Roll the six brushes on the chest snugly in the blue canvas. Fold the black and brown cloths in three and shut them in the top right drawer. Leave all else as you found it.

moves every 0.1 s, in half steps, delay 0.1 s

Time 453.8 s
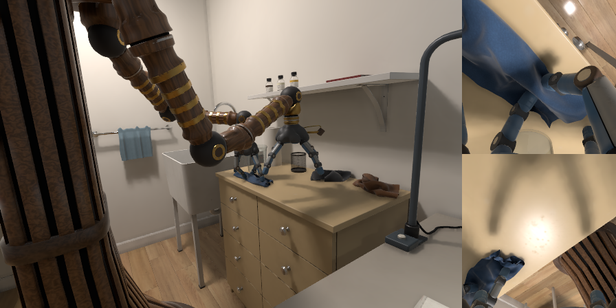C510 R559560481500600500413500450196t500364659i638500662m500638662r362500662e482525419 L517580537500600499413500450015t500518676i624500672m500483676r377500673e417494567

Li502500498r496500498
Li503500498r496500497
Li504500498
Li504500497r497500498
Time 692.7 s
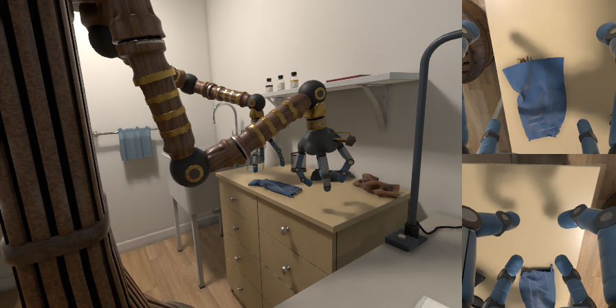C510 R574560437518598510405514526066t500458679i542500679m500543679r457500679e471534402 L530563521500600500527500596178t500596679i601500679m500399680r399500679e446459573

R495498509t500512500i488500500m500489500r511500500 L502500499t500496500i489500500m500510500r511500500
R497498510499500502500t500505500i495500500m500490500r510500500 Lt500497500i489500500m500510500r511500500
R497500510t500505500i495500500m500495500r504500500 L502500499t500496500i489500500m500510500r511500500
R497500512499500502500t500501500i499500500m500499500 Lt500494500i489500500m500510500r511500500
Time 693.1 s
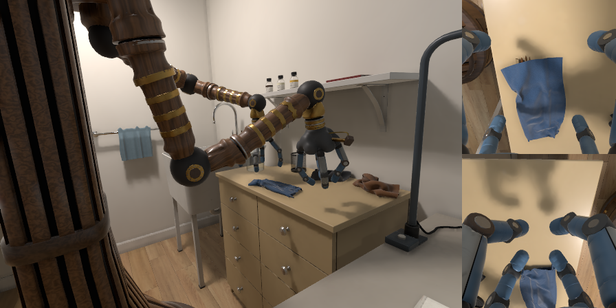C510 R574560439517598510405514526044t500468679i533500679m500532679r468500679e471533403 L531563522500600500527500596160t500591679i587500679m500411679r413500679e446459573

R494500513t500504499i494500498m500497498r503500498 L502500499t500493500i489500500m500510500r511500500
R494500513499500502500t500501500i498500500m500498500r502500500 L502500499t500492500i489500500m500510500r511500500
R495500515t500502499i497500499m500497499r503500499e503492524 L502502499t500492500i488500500m500511500r511500500
R495500517499500502500t500504498i494500498m500494498r506500498e505490526 L504502499t500492500i488500500m500511500r511500500
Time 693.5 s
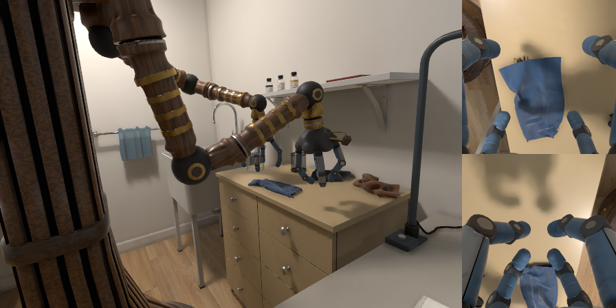C510 R573561442516598509404513526040t500471678i529500678m500530678r470500678e471533406 L532563522500600500527500596142t500583679i576500679m500422679r424500679e447460572

R494500519497500503500t500500501i501500501m500500501r500500501e506492521 L504502499t500492500i488500500m500511500r512500500
R494500519t500500501i499500500m500499500r501500500 L504502499t500491500i488500500m500512500r512500500
R494500519499500502500t500497502i503500502m500503502r498500502 L502502499t500491500i488500500m500512500r512500500
R494500519499500502500t500499500 L502502499t500489500i488500500m500512500r512500500
